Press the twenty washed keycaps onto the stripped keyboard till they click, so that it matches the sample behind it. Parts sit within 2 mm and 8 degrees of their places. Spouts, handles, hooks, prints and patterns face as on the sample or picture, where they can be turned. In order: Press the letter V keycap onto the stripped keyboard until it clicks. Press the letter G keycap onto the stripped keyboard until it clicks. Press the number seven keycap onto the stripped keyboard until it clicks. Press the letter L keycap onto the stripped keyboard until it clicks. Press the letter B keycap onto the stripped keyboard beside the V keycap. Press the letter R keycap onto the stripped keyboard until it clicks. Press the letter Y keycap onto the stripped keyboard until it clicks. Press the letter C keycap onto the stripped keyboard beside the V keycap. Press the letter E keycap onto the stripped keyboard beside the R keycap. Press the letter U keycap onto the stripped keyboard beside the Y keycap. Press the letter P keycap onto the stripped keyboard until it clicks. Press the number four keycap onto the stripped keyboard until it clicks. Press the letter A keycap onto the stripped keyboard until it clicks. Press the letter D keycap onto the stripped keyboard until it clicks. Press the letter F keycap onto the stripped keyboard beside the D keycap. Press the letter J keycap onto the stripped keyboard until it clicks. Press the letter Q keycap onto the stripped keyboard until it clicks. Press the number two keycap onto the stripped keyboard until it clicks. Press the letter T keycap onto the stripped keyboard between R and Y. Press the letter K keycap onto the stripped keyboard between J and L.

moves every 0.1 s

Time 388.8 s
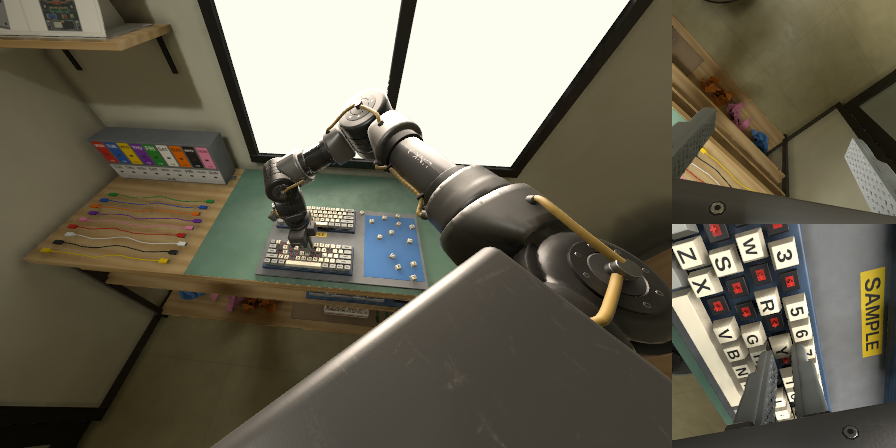C550 R478658355515599499511499599020e517554357 L354568250500600500416500446110e373487190 E467550

hold
hold
R500498500499499500500
R500496499499499500482
R500496500
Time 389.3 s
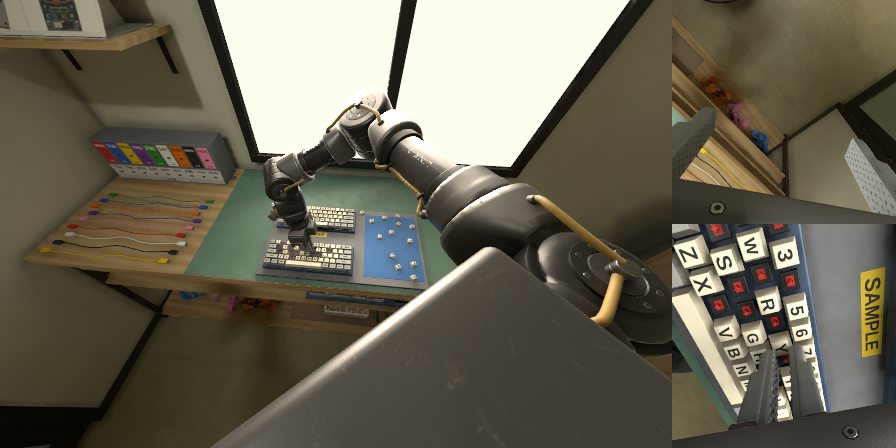C550 R478658355515599498510500599004e517553357 L354568250500600500416500446110e373487190 E467550

hold
hold
R501501500
R501505500
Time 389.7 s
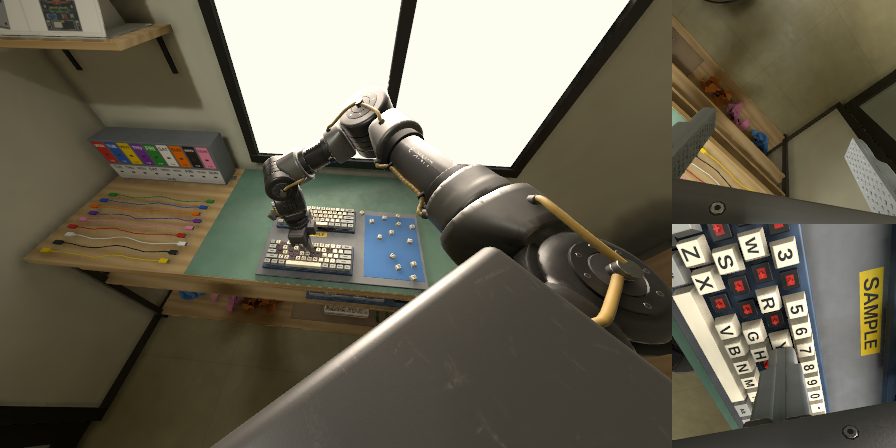C550 R478657355515599498510500600000e517553357 L354568250500600500416500446110e373487190 E467550

R501510499
R500513500
R500514500
R500515500
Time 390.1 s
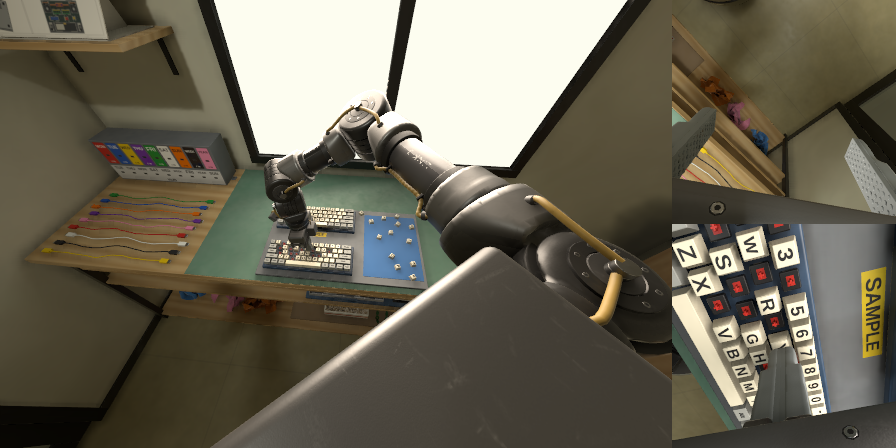C550 R477659356515599499510499599000e516554358 L354568250500600501416500446110e373487191 E467550

hold
hold
R500508500
R500501500499500500522
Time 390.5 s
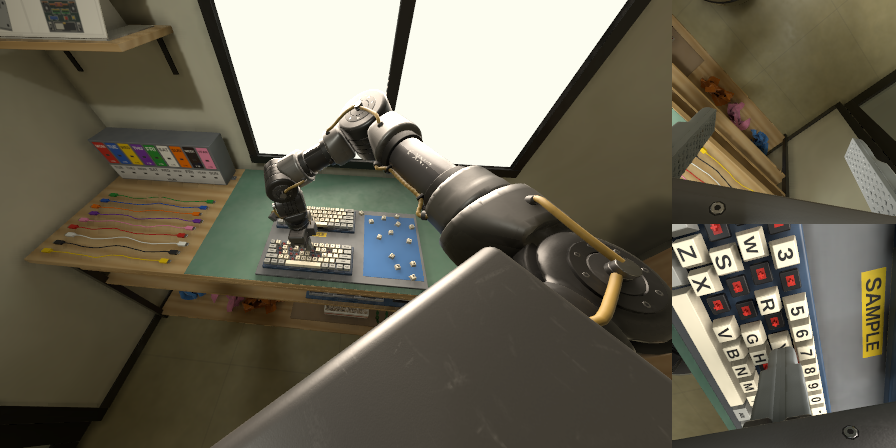C550 R477658355515599499510500599000e516554358 L354568250500600501416500446110e373487191 E467550

R501495500
R505488501
R520483504500503500500
R538483508500506500500
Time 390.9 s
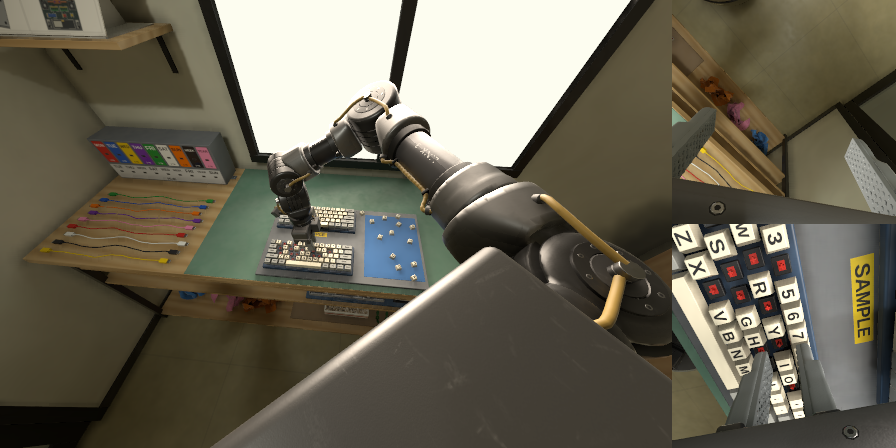C550 R483654356515599498512500599022e521551359 L354568250500600500416500446110e374487190 E467550

R557487514500508500500
R569492518500510500500
R578496520500511499500e574491510
R578500519500511499500e572493504
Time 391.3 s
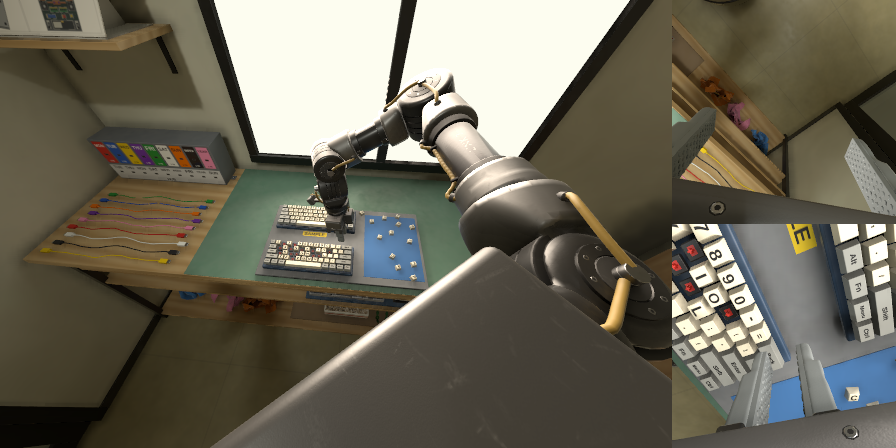C550 R509651362514599496525500597022e545548363 L354568249500600500416500446110e373487189 E467550

R577505518500511500500e572501498
R575512517500511500500e574513494
R565518515500510500500
R551522513500507499500e543519491 Le500499500
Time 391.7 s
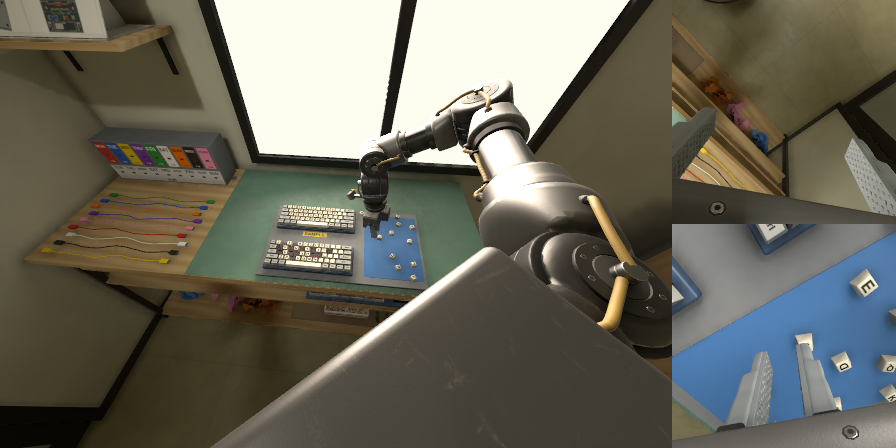C550 R536657369513599494539500592022e572551362 L354569250500600500416500446110e373487190 E467550

R529519508500504500500e523516494
R513514503e511516497
R502507501
hold
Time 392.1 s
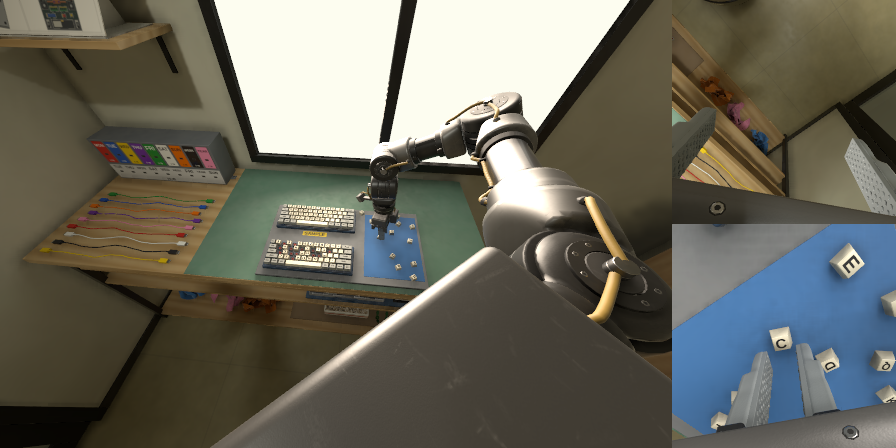C550 R542661370513599494541500591022e579556360 L354568250500600500416500446110e374487190 E467550

hold
hold
hold
R500505500500501499500
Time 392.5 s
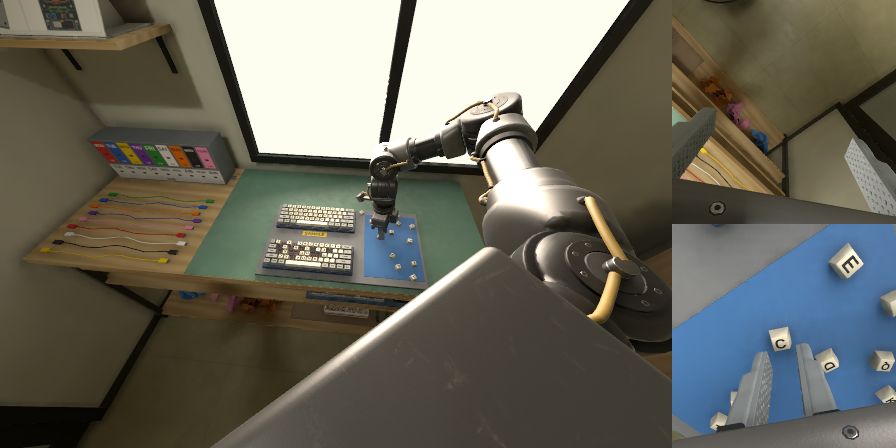C550 R542661370513599494541500591022e579556360 L354568250500600500416500446110e373487190 E467550

R500509499
R500508499500501500500
R500503500500501500487
hold
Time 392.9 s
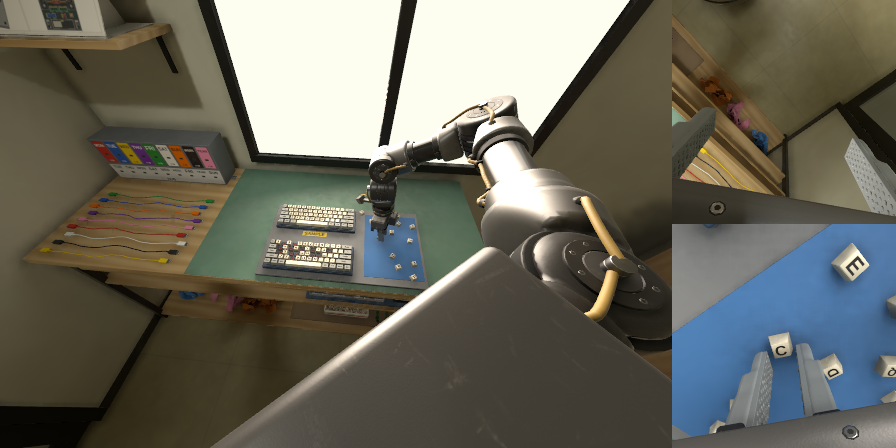C550 R542663370514599494542500591022e578557360 L354568250500600500416500446110e374487190 E467550

R500500500500500500500
hold
R500499500
R499493499
R495485498500501500490
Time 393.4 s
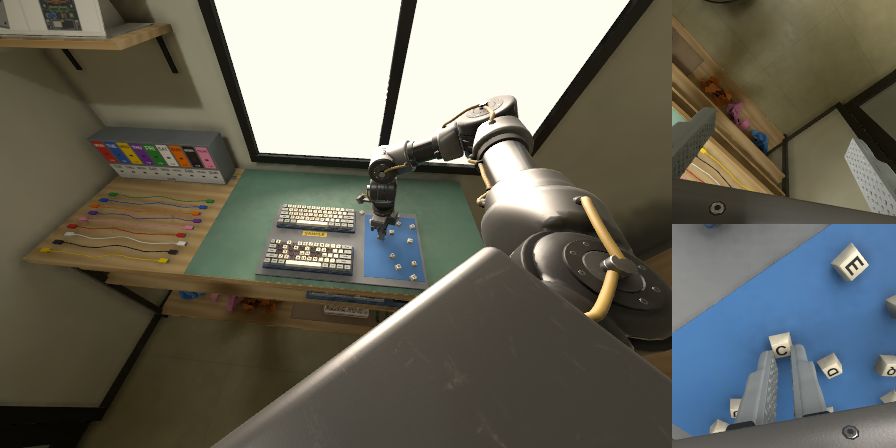C550 R542662370514599494542500591013e578557360 L354568249500600500416500446110e374487190 E467550

R481475493500507500500
R464469488500515500500
R446473482500524500500
R432480477500531500500
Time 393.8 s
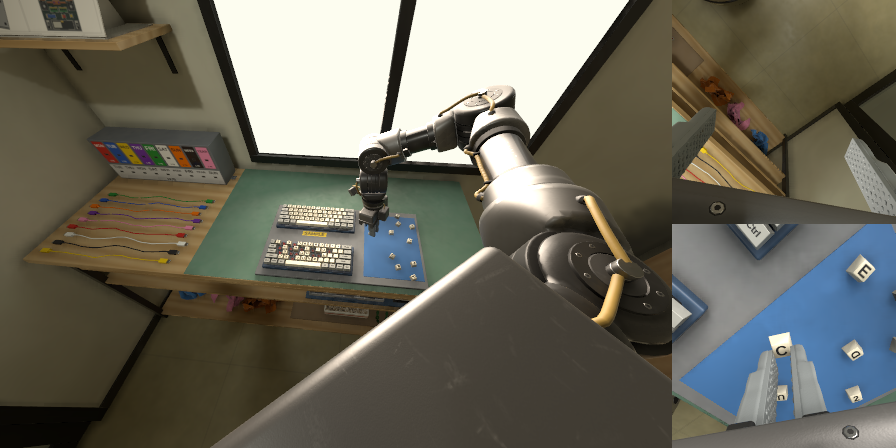C550 R532653367512599492554500584013e572553362 L354568250500600500416500446110e373487190 E467550

R426490474499534500500e442494508
R424494474499535500500e438496506
R424498475500535500500e438501501
R425502475500535500500e442512497
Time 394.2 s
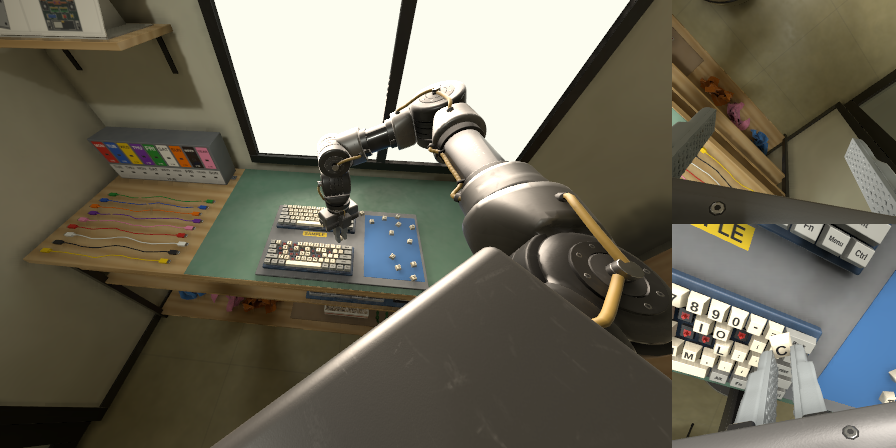C550 R501650356508599487588499547013e549553364 L354568250500600500416500446110e373487190 E467550

R424505475500535501500e441515494
R426507476500534501500
R434506478500530501500
R448506483500525500500
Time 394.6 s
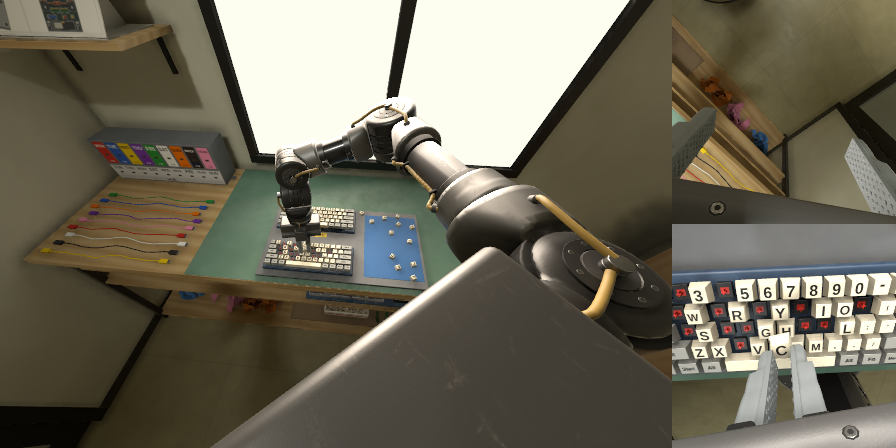C550 R475652348502599485600500509013e527559360 L354569249500600500416500446110e373487190 E467550

R469508490501515500500
R486510495501507500500
R497509499
R500507501
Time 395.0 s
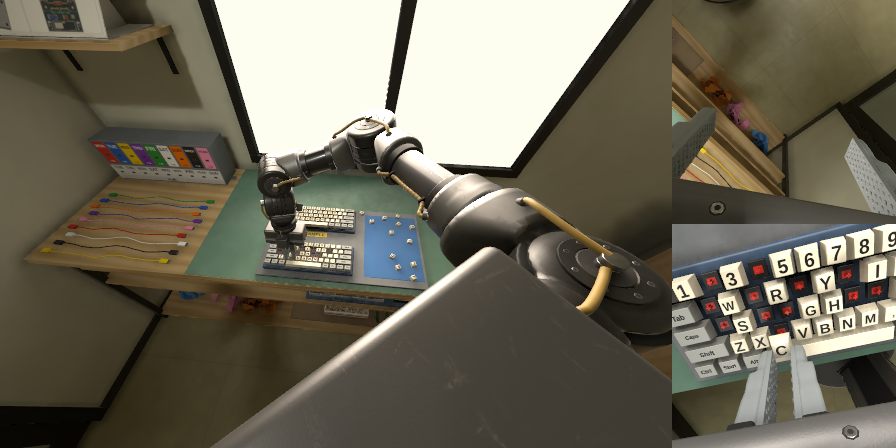C550 R463655344499599485600499490013e520563358 L354569250500600500416500446110e373487190 E467550

R500504501
hold
hold
hold
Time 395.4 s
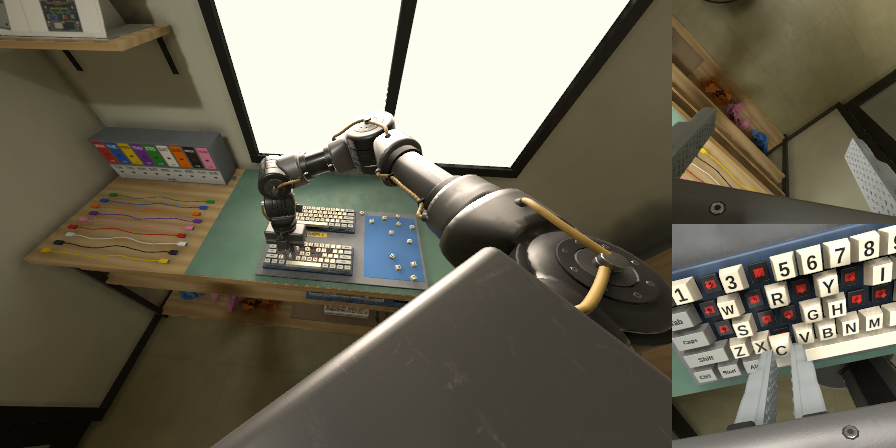C550 R463656344499599485600500490013e520563357 L354569250500600500416500446110e373487190 E467550

R501500500
hold
hold
R501500500
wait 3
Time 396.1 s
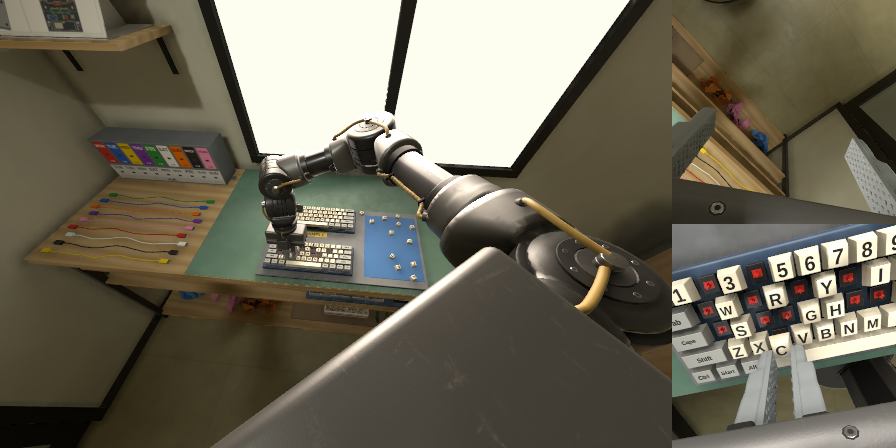C550 R464656344499599485600500491013e520563358 L354569250500600500416500446110e373487190 E467550

R501502500
R501504500499500500500
R501505500
R500504500
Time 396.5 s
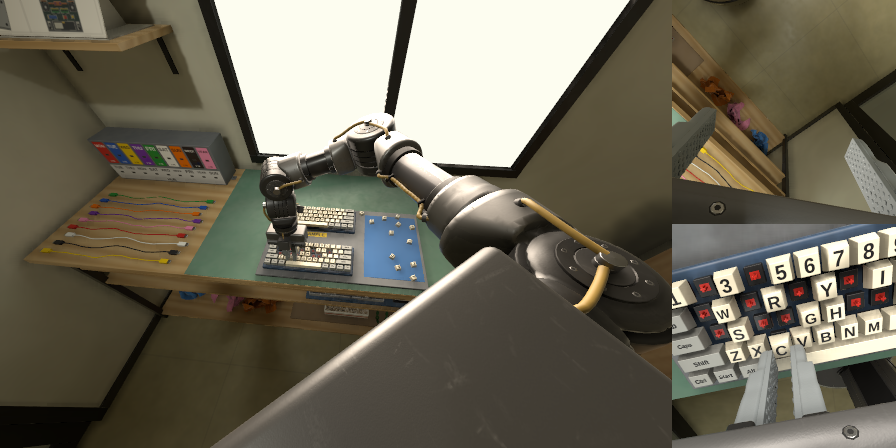C550 R464658344499599485600499491013e520564357 L354569250500600500416500446110e373487190 E467550

R500503500
R500501500500500500510
R500500500500500500506
hold
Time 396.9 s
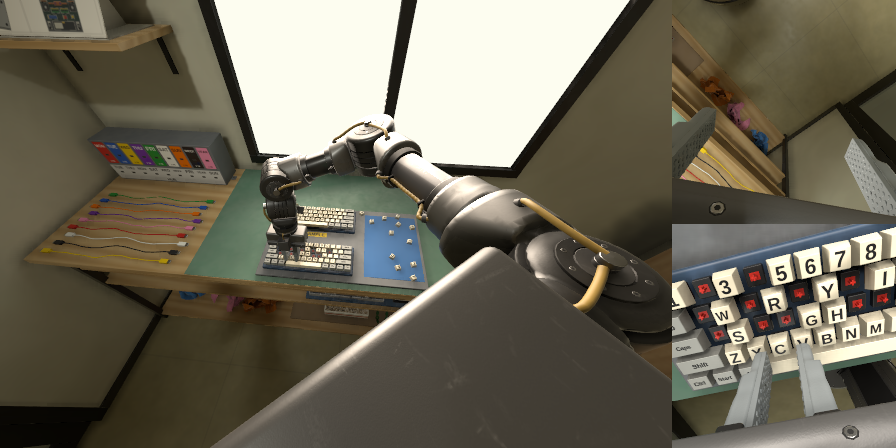C550 R464658344499599485600499491023e520565357 L354569250500600500416500446110e373487190 E467550

hold
hold
R500498500
R500497500501500501481
hold
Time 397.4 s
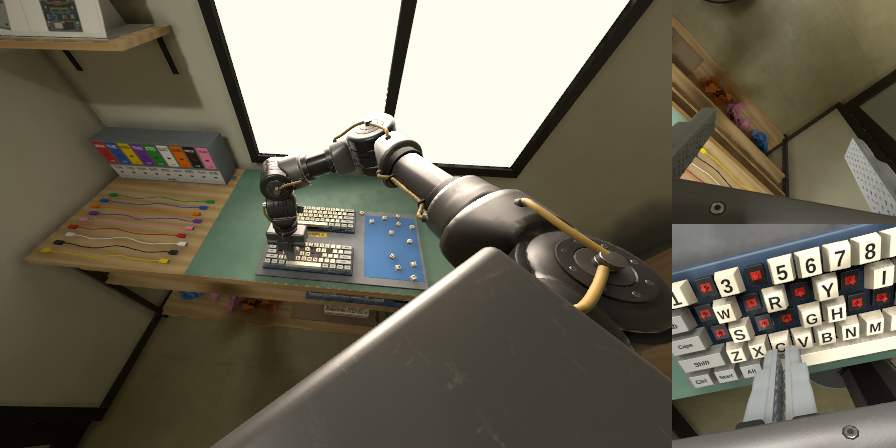C550 R464658344498599485600500491000e520564357 L354569250500600500416500446110e373487190 E467550

hold
hold
hold
R500505499
R500510499
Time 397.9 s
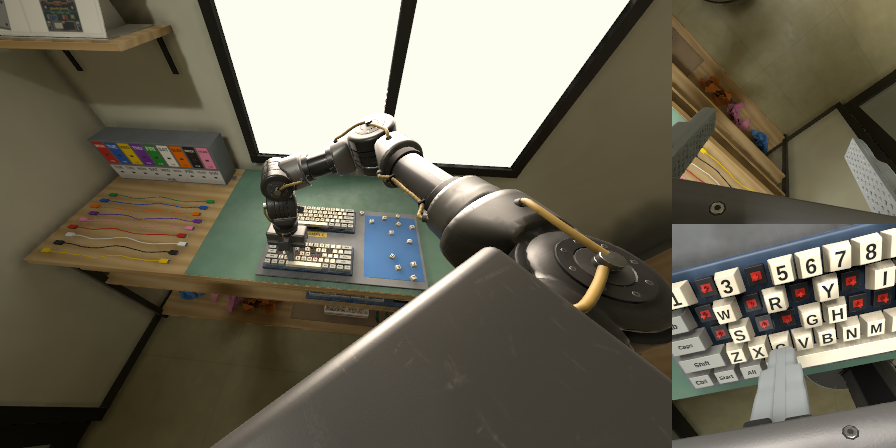C550 R464658344498599485600500491000e520565358 L354569250500600500416500446110e373487190 E467550

R501513499
R501515500
hold
R501515500499500499500
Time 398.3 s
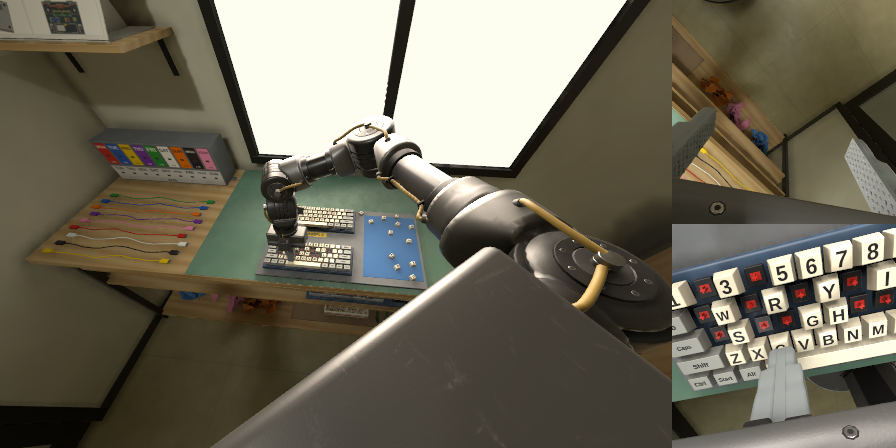C550 R463659345498599486600501490000e519566359 L354569250500600501416500446110e373487191 E467550

hold
hold
hold
R501509500
R501502500499500500522
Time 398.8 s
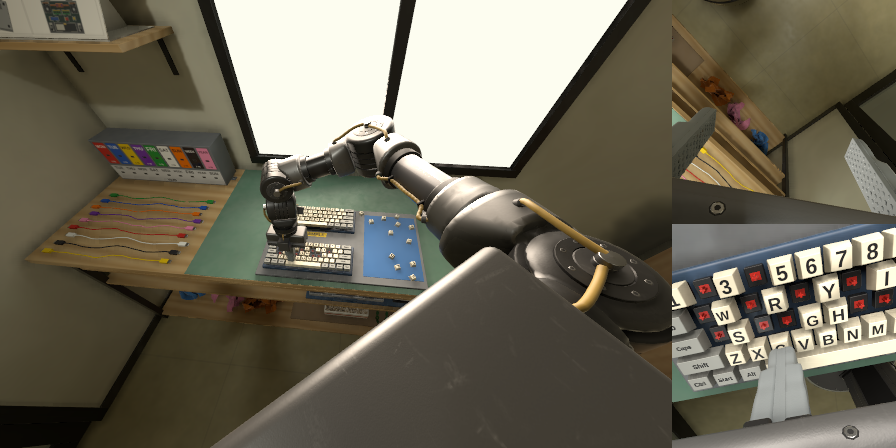C550 R463659345498599486600500490000e519565358 L354569250500600501416500446110e373487191 E467550

R502495500
R505488502499500500500
R515483509499499500500
R528484516500497500500
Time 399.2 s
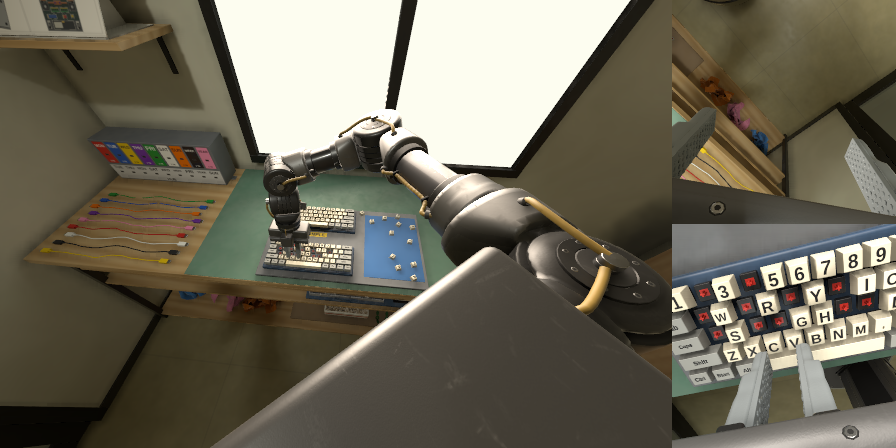C550 R466655345498599485600500491022e523563358 L354568250500600500416500446110e374487190 E467550

R543488526500496500500e540484512
R553493533500495500500
R558495537500495500500
R558496535500494500500
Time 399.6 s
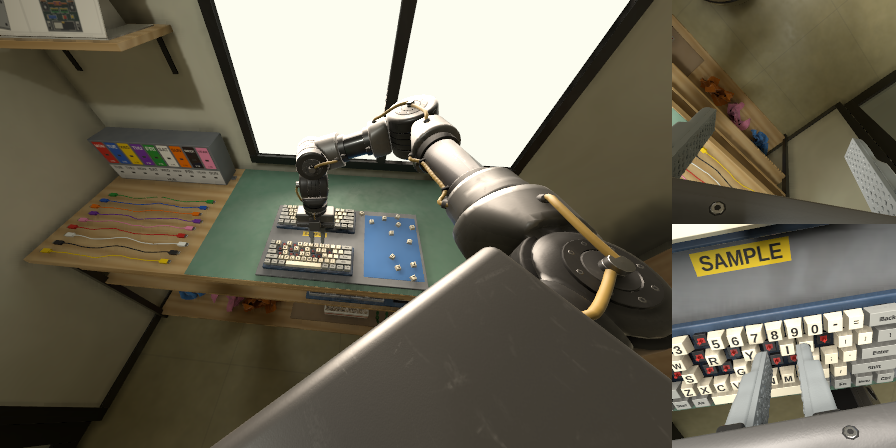C550 R485652357499599485600500497022e540558363 L354569249500600500416500446110e373487190 E467550

R559496536500494500500
R558498535500494499500
R559502536500494499500
R558505536500494500500e537494497
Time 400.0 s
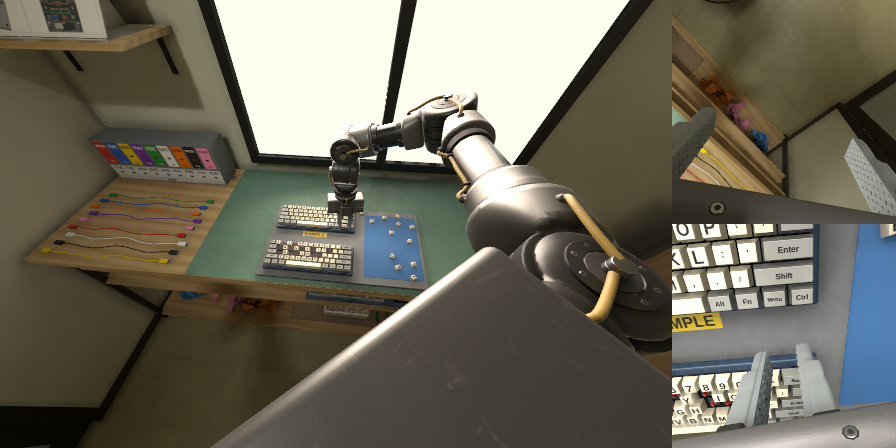C550 R510651373501599485600500506022e558555364 L354569250500600500416500446110e373487190 E467550

R559509537500495500500
R557512535500495500500
R549517529500495499500
R537520522500496500500
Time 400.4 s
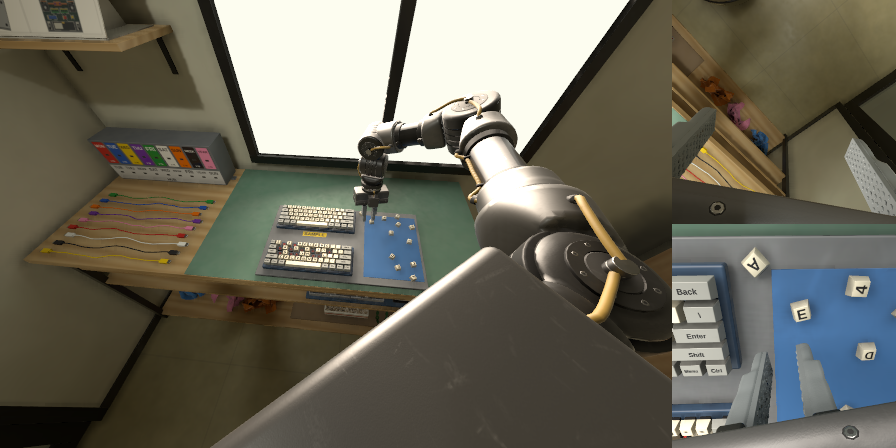C550 R529655385502599485599500512022e569556362 L354568250500600500416500446110e373487190 E467550

R521519513
R509514506
R501508501
hold
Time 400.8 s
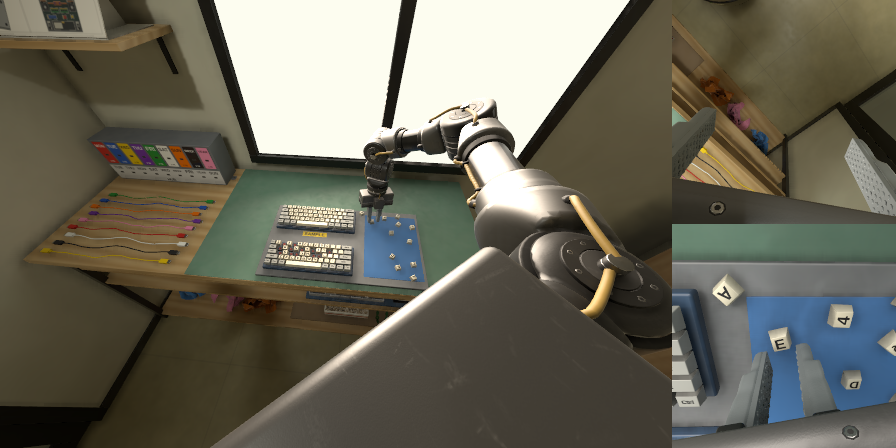C550 R535662388502599485599501514022e570559362 L354569250500600500416500446110e373487190 E467550

hold
hold
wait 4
R499499500
hold
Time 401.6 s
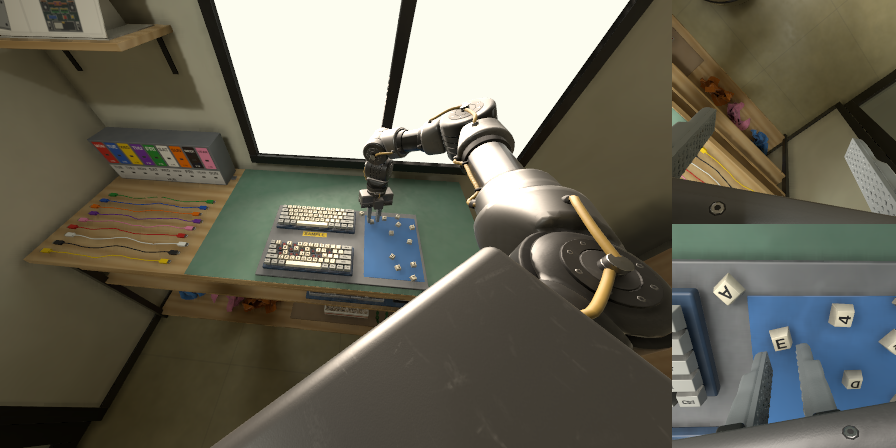C550 R535661388502599485599500514022e570559362 L354569250500600500416500446110e373487190 E467550

hold
hold
R500505500
R501509500500499500500
R501509499
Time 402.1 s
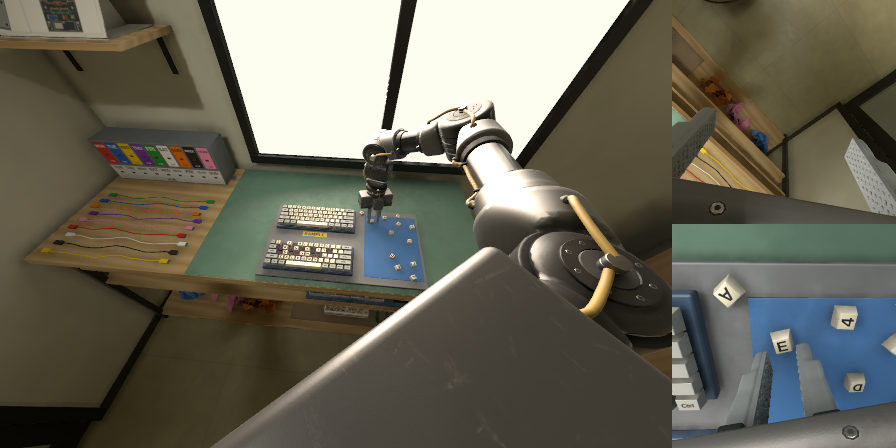C550 R535662388502599485599500514022e569560362 L354569250500600500416500446110e373487190 E467550

R500504500501499500487
R499500500501500500500
R500499500
hold
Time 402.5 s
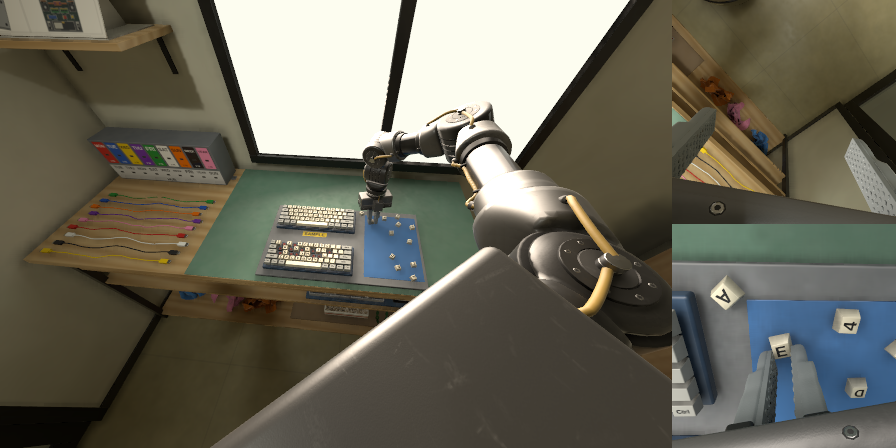C550 R535664388502599486599500515014e569560362 L354569250500600500416500446110e373487190 E467550

R500499500
R499493500
R495485498500501500490
R484475492500502500500
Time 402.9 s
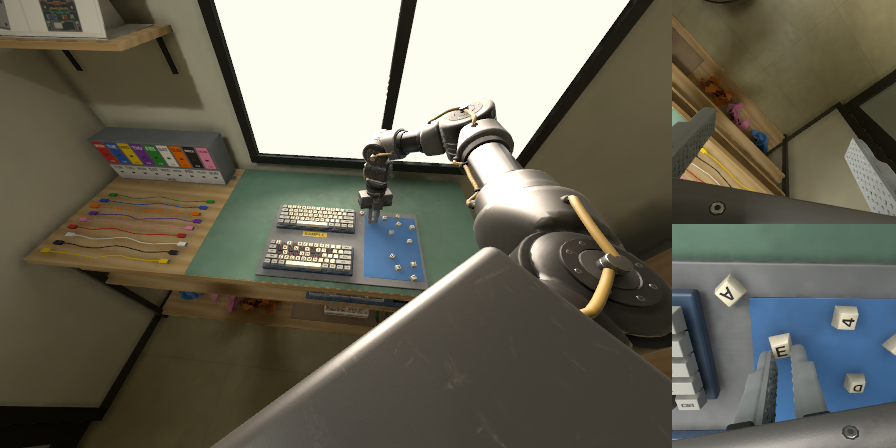C550 R534661388502599486599500515014e570559362 L354569249500600500416500446110e373487190 E467550

R470470485499503499500
R454473479499504500500e480485504
R443481474500505500500
R438489471500506500500
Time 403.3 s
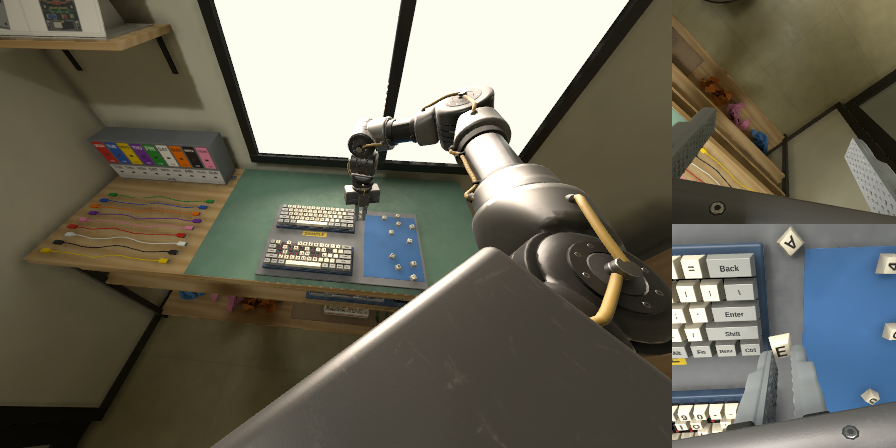C550 R518651380501599485600500509013e564553363 L354568250500600500416500446110e373487190 E467550

R436493471500506500500
R436498470499506500500
R436500470500506500500
R436503470500506500500
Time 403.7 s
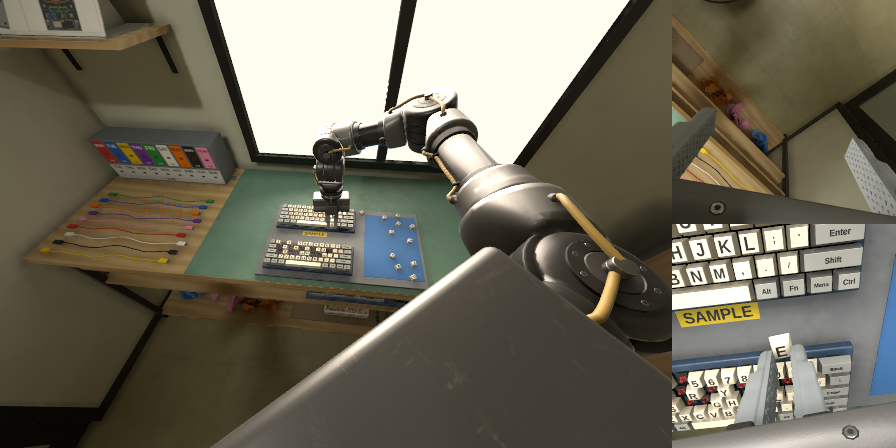C550 R493649369501599485600500501013e546555364 L354568250500600500416500446110e373487190 E467550

R437505471500506500500e446508492
R438507471500506501500e445509490
R442508473500506501500e448509487
R455509479
